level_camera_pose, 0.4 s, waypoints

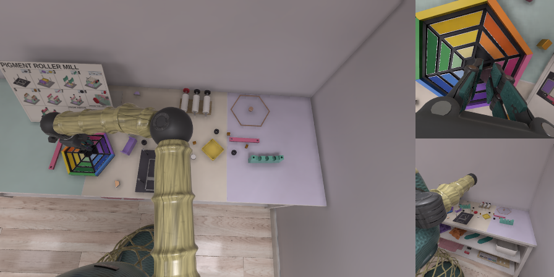R -511 947 315, -1 100 0, 3 0 100, 18. Base. Camera 1000, 5 93 35, 100 -5 0
R372737329499600500503500600018 B500500500

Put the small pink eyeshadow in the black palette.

R372738328499600500503500600008
